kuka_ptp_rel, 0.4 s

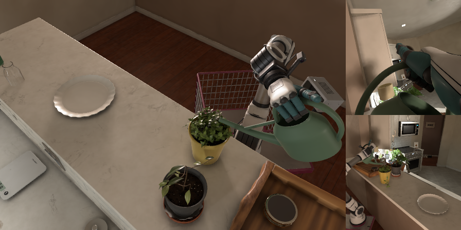R joints 31 -28 -2 97 62 37 -10, 645 -167 344, 82 43 -38, 57 -58 57, 0, tips 65 95 79, 22 44 59, 5 45 55, -12 43 53. Camera 1027 -514 840, -66 4 -75, 7 100 0

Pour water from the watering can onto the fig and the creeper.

; hold
